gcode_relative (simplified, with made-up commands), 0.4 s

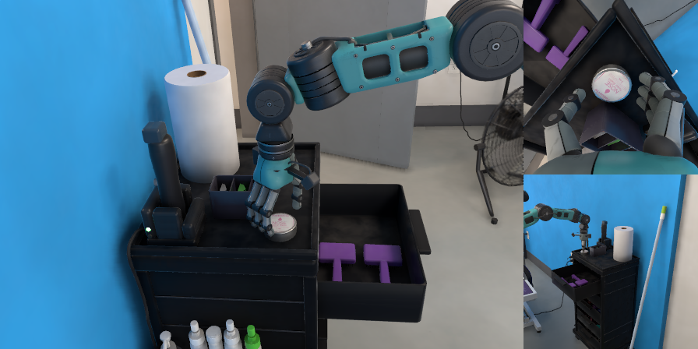R 501 458 889, 0 0 -100, -9 100 0, 72, tips 0 -43 122, 19 43 123, 0 44 123, -19 44 123. Camera -27 872 1380, 69 -50 -52, -62 -78 -7

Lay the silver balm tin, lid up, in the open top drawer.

G91 G1 X-0.4 Y0.3 Z-24.3 A0.0 B0.0 C0.0 S60.4
M100 (thumb) 0.0 1.2 0.4
M100 (index) 0.0 -4.9 0.0
M100 (middle) 0.0 -4.3 0.0
M100 (ring) 0.0 -4.4 0.0
